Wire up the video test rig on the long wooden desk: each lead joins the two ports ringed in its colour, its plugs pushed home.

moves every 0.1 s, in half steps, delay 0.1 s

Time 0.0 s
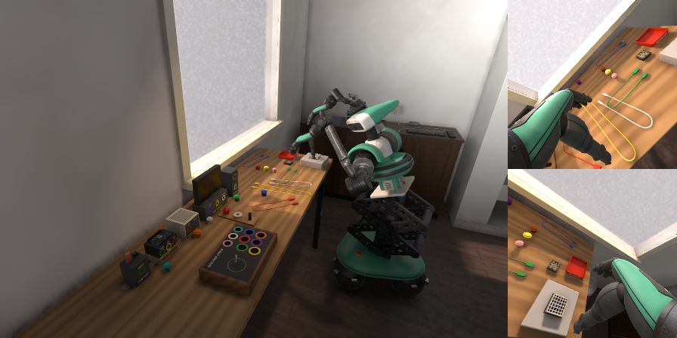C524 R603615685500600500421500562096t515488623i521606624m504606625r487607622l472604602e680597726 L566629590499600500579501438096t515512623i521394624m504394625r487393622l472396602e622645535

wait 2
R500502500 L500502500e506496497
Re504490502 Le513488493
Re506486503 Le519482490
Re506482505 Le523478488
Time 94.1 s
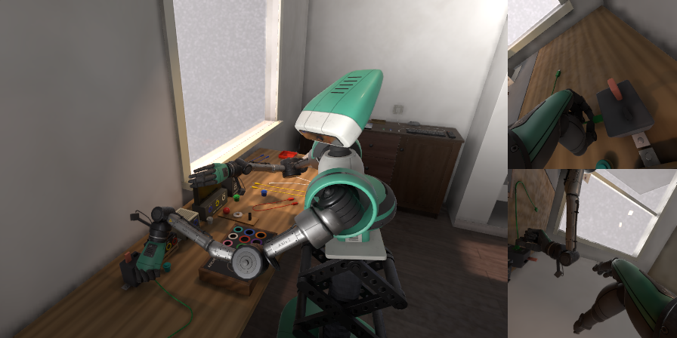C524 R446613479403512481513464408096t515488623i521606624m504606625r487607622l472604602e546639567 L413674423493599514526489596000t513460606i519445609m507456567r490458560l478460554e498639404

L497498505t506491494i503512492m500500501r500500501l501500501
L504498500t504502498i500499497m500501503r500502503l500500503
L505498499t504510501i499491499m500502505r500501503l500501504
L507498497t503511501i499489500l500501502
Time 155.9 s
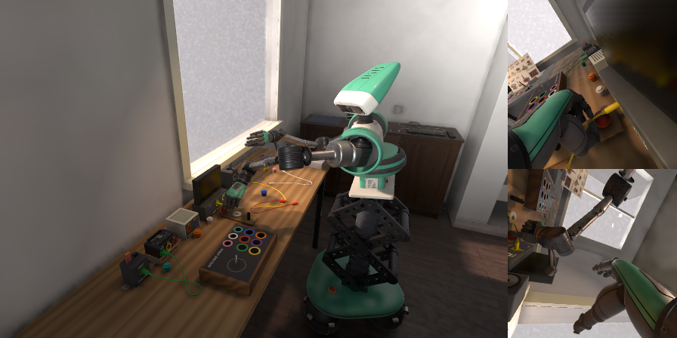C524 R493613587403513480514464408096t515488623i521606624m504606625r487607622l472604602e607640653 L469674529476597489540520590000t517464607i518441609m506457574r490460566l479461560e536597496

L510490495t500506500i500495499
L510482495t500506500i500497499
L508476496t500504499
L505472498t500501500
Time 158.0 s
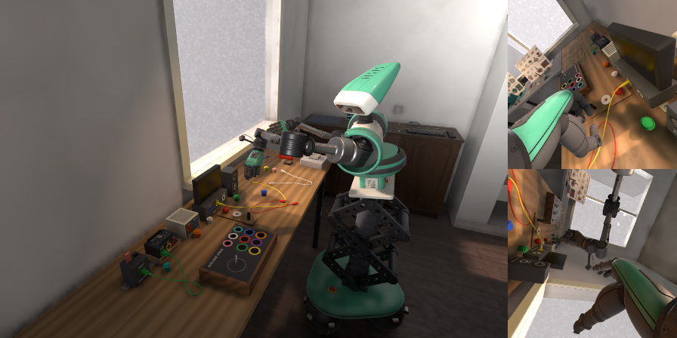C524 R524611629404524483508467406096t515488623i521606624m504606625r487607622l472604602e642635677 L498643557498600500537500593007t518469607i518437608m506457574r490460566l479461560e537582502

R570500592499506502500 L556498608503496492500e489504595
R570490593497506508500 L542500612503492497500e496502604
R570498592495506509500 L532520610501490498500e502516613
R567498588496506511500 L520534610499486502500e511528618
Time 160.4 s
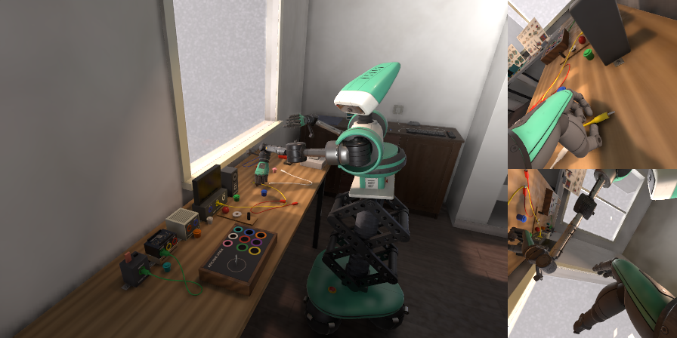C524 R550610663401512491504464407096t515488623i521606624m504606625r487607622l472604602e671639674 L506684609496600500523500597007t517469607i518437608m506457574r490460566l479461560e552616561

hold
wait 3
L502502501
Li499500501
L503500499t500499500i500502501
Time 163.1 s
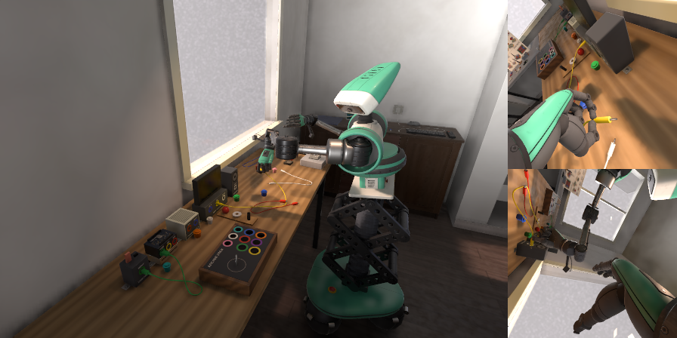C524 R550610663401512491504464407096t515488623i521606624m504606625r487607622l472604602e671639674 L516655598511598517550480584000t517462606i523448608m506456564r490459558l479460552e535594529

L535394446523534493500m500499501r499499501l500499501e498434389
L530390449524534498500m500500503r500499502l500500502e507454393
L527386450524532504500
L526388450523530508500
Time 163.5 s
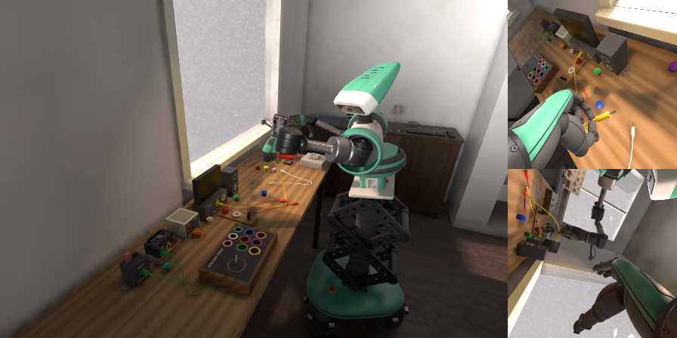C524 R550610663401512491504464407096t515488623i521606624m504606625r487607622l472604602e671639674 L523634589517594529566467567000t517462606i519447608m506456566r490458559l478459554e535584510

L524388453521528512500i501505498m500500502r500501501l501500501
L520386458520526515500
L508384471521522518500e529476438
L498382482520518522500e528470455
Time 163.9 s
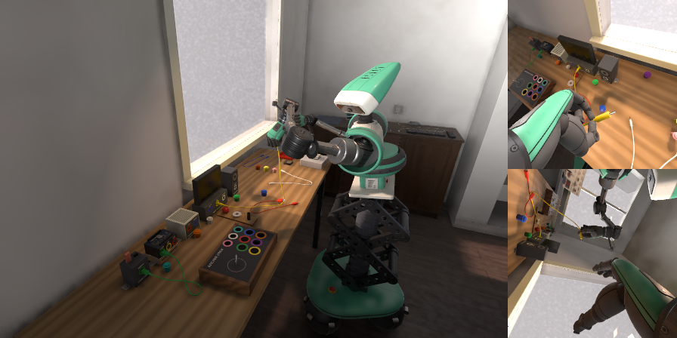C524 R550610663401512491504464407096t515488623i521606624m504606625r487607622l472604602e671639674 L527609579514590541582466547000t517462606i519447608m506456568r490459560l479460555e540579491

L489380490519514524500
L485380495519512525500t501494497i501506496m500500499r500499499
L484382497518510527500
L485380495516508527500
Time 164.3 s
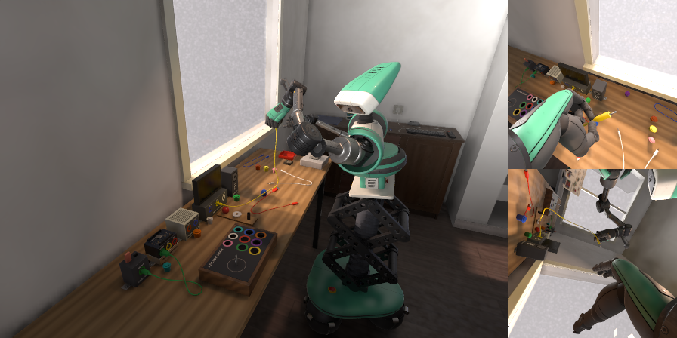C524 R550610663401512491504464407096t515488623i521606624m504606625r487607622l472604602e671639674 L525583578503585553591476533000t517462606i519447608m506456568r490459560l479460555e545574484

L485384495517504525500t501495498i501505497m500500499l500500499e513474498
L486390497515502524500e515470501
L490414499511502518500
L494444498508502513500t501496498m500500501r500500501l500500501
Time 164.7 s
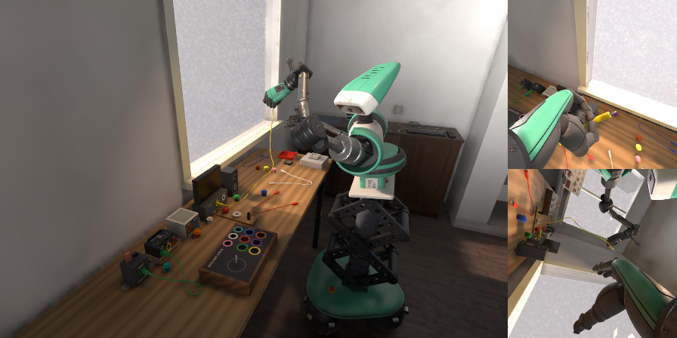C524 R550610663401512491504464407096t515488623i521606624m504606625r487607622l472604602e671639674 L521558577490578562596490528000t517462606i519447608m507456567r490458559l479460554e548568484

L496474499
L498492499
hold
L500500500
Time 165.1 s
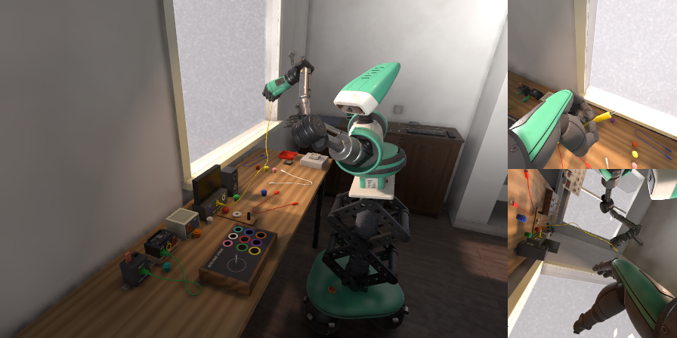C524 R550610663401512491504464407096t515488623i521606624m504606625r487607622l472604602e671639674 L521553577487576564596493527000t517462606i519447608m507456568r490458560l478460555e549566484

hold
hold
hold
hold
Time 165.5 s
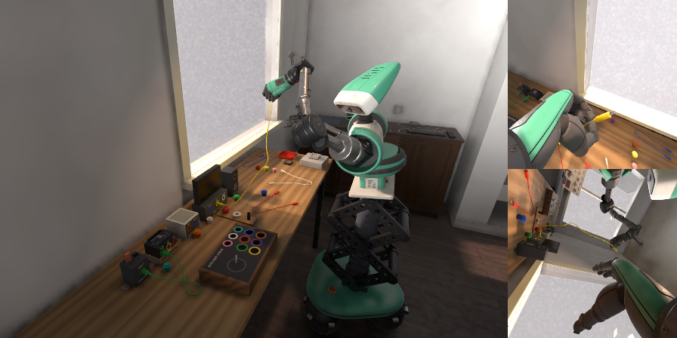C524 R550610663401512491504464407096t515488623i521606624m504606625r487607622l472604602e671639674 L521553577487576564596493527000t517462606i519447608m507456568r490458560l478460555e549566484

hold
B500502501
B502509504
B505519508
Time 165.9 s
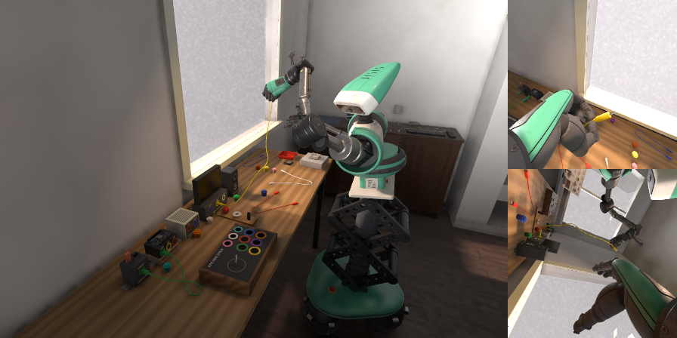C524 R549610663401512490505464407096t515488623i521606624m504606625r487607622l472604602e669639673 L520553576487576564596494528000t517462606i519447608m507456568r490458560l478460555e548566483

B508531513
Lm500500501 B510542518
B511551522
Lm500500499r499500499l500500499 B512557525
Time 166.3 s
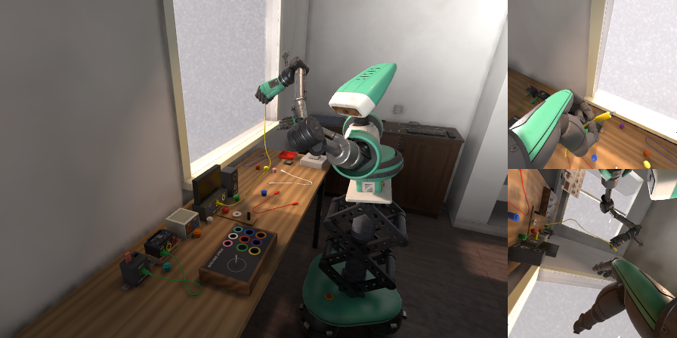C524 R536610647402512486509464407096t515488623i521606624m504606625r487607622l472604602e658639665 L510553559484576563595493532000t517462606i519447608m507456568r490458560l478460555e543566471

Lm500499498r499500498 B513561527
Ll500500498 B514563527
Lm500499498 B514563527
B513560526
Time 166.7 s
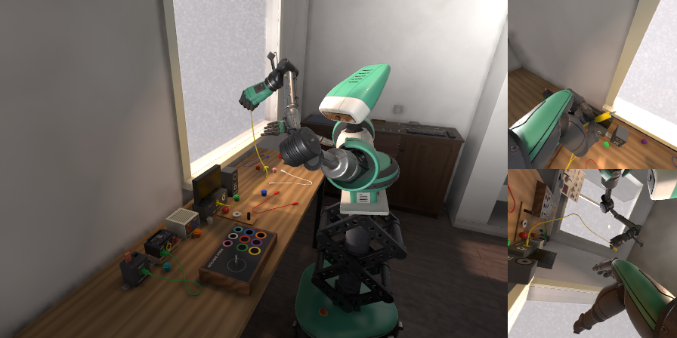C524 R509610611403512477517464408096t515488623i521606624m504606625r487607622l472604602e628639639 L492553521479576562591493540000t517462606i519447608m507455566r490458559l478459553e533566434

B512556525
B511549522
B509540518
B507530513
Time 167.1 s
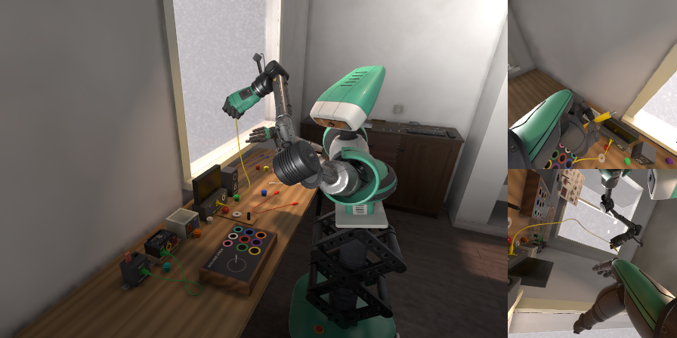C524 R492610584405513471523464409096t515488623i521606624m504606625r487607622l472604602e609639620 L481553493475576560589493546000t517462606i519447608m507455565r490458559l478460553e528566409

B505519508
B502508503
hold
hold
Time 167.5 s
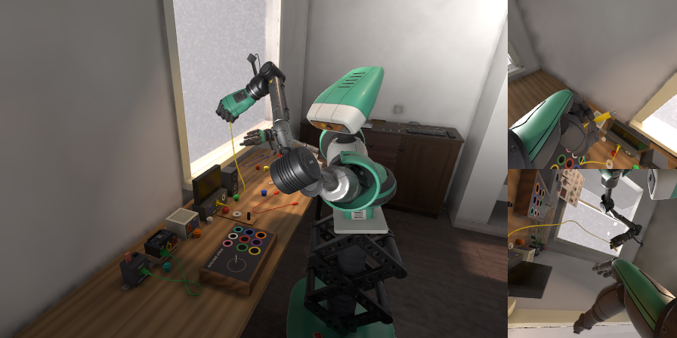C524 R489610578406512470524464410096t515488623i521606624m504606625r487607622l472604602e605639615 L479553487474576560588493547000t517462606i519447608m507455565r490458559l478460553e527566403

hold
hold
hold
hold
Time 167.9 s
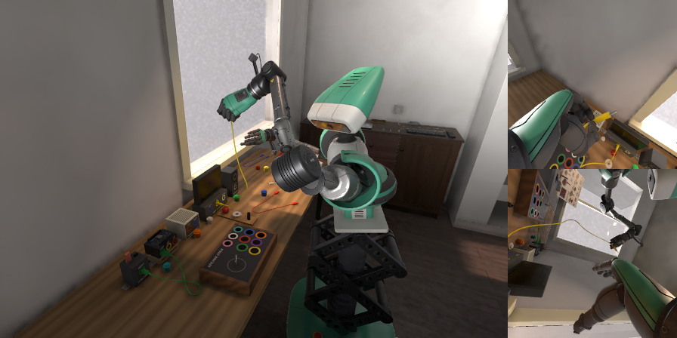C524 R489610578406512469524464410096t515488623i521606624m504606625r487607622l472604602e605639615 L479553487474576560588493547000t517462606i519447608m507455565r490458559l478460553e527566404

hold
hold
hold
hold
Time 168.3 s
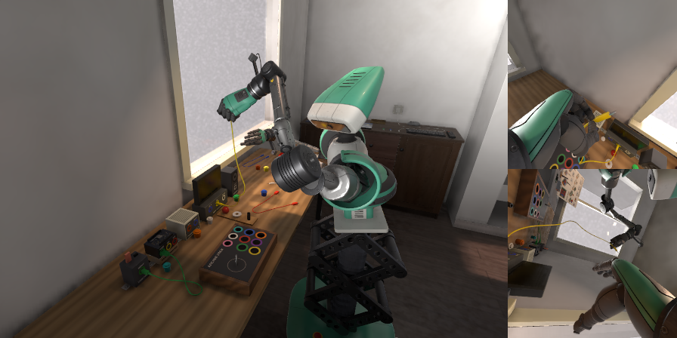C524 R489610579406512469524464410096t515488623i521606624m504606625r487607622l472604602e605639615 L479553488474576560588493547000t517462606i519447608m507455565r490458559l478460553e527566404

hold
hold
R499500497 L501500498
R494500487501502498500 L495508490498498499500
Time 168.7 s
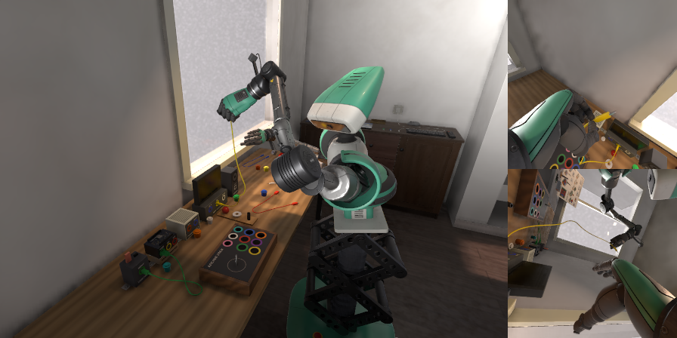C524 R489610579406512469524464410096t515488623i521606624m504606625r487607622l472604602e605639615 L479553487474576560588493547000t517462606i519447608m507455565r490458559l478460553e527566404

R487500471503502495500 L487520476497494498500
R475500445506504490500 L476538455493488496500
R465502423508506486500e466462521 L467552435490482494500
R458502407510506487500e451456522 L460562424485480493500
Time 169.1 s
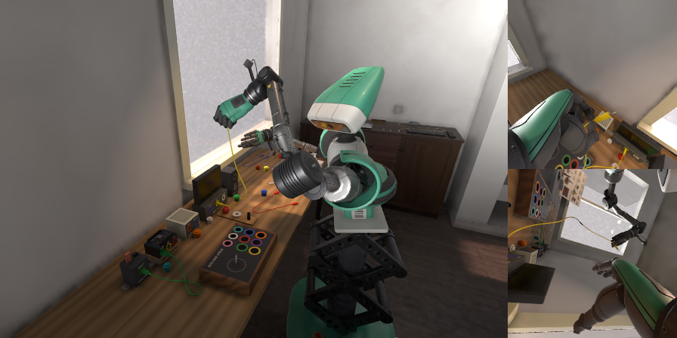C524 R485611570406518472520466408096t515488623i521606624m504606625r487607622l472604602e602637617 L475559480472579555584493553000t517462606i519447608m507455565r490458559l478460553e527569401

R455504397509508489500e435460514 L457566420485478493500
R454504395504508493500e425476501 L456570419486476492500
R453504396502506497500e417486489 L456570419486476492500
R452504394499504502500e413494477 L459568426485476493500r500499499
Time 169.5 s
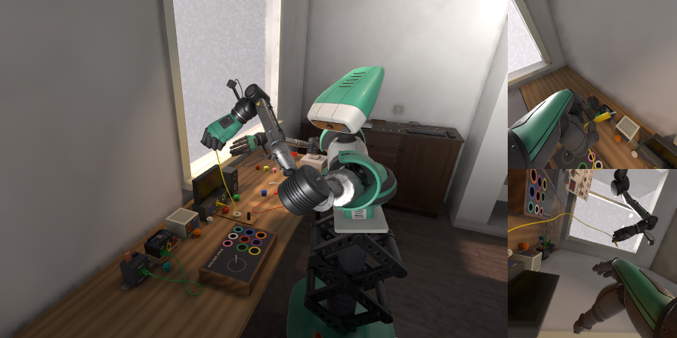C524 R475612548406526478513469406096t515488623i521606624m504606625r487607622l472604602e589629620 L466575462469585542574494567000t517462606i519447608m507455565r490458559l478460553e530576394

R452506394497504505500e414506464 L463568433487478494500
R453506392495504509500e416526446 L473570453489480495500
R453506392494502510500e422548429 L482572472488484497500
R456506399493500512500 L488572486488486497500
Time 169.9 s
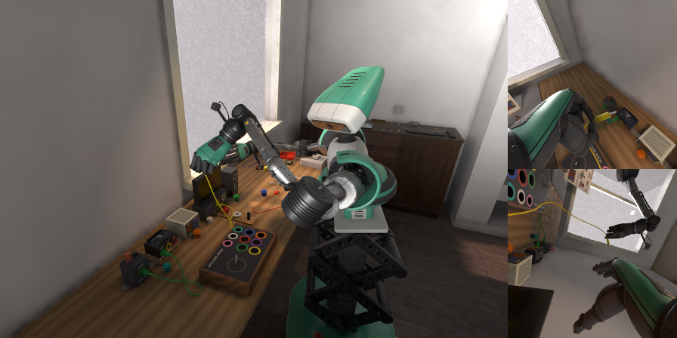C524 R464613525404522480512467406096t515488623i521606624m504606625r487607622l472604602e570631612 L458590449467590528562498578000t517462606i519447608m507455565r490458558l478460553e532582391

R461508411494500513500 L491570492488488497500
R472504434495502511500 L493570496488488497500
R484502457 L494572499488488497500
R494502480 L494572499488488497500e487508511
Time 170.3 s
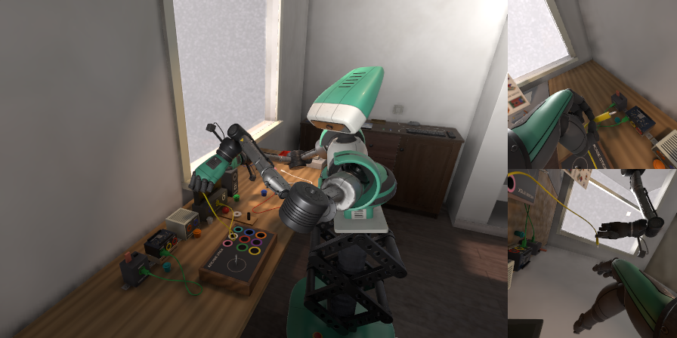C524 R457614509403514480514465407096t515488623i521606624m504606625r487607622l472604602e558640596 L456606447467593517554504584000t517462606i519447608m507455565r490458558l478460553e530585391

R499500495499500502500 L492570498488490497500e487506511
L492570498488490497500
L491572495490488497500
L491572495490488497500
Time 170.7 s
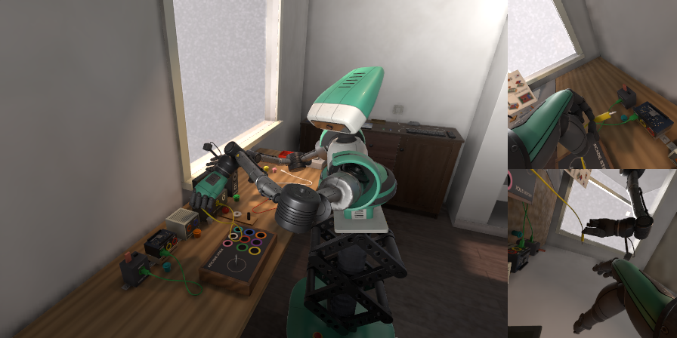C524 R456614507403513480514464408096t515488623i521606624m504606625r487607622l472604602e557642593 L454622446468595505547511587000t517462606i519447608m507455565r490458558l478460553e527588393

L491572495488488497500
L492572498488488497500
L492572498488488497500e475514525
L493572496488490497500e476512528
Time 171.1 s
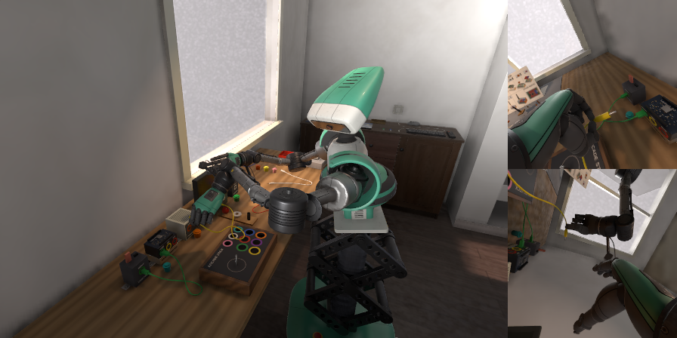C524 R456614507403513480514464408096t515488623i521606624m504606625r487607622l472604602e557642593 L452638444471595495540517590000t517462606i519447608m507455565r490458558l478460553e522592398

L491570495489490498500
L493572496490488497500
L492572498489488495500
L492568498488490497500
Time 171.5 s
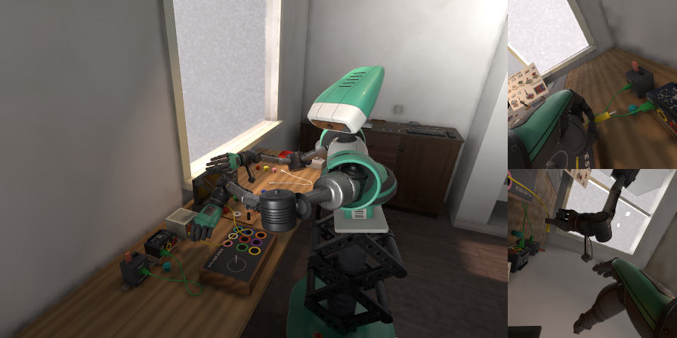C524 R456614507403513480514464408096t515488623i521606624m504606625r487607622l472604602e557642593 L450654443474595484532524592000t517462606i519447608m507455565r490458558l478460553e517596404

L492560498489492498500e480520532
L495544497494494499500
L497526498496496500500
L499512497
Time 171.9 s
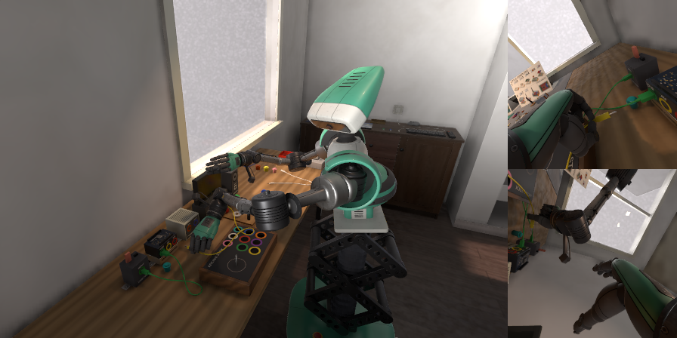C524 R456614507403513480514464408096t515488623i521606624m504606625r487607622l472604602e557642593 L449666442477594476527530591000t517462606i519447608m507455565r490458558l478460553e512601411

L502504501500498500500
hold
L500498500
hold
hold
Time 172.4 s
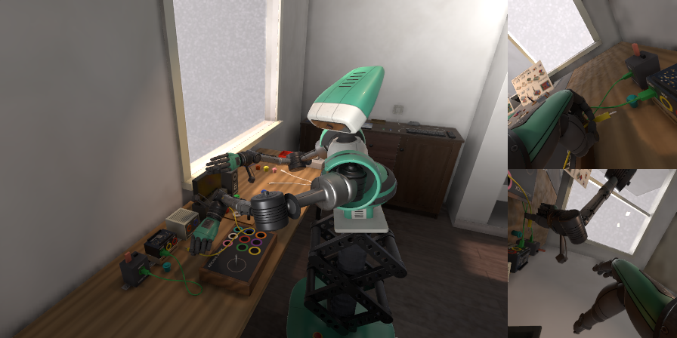C524 R456614507403513480514464408096t515488623i521606624m504606625r487607622l472604602e557642593 L449667442477594475526531592000t517462606i519447608m507455565r490458558l478460553e512602412

hold
L500498500
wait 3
L492502505
L479508511499498497500
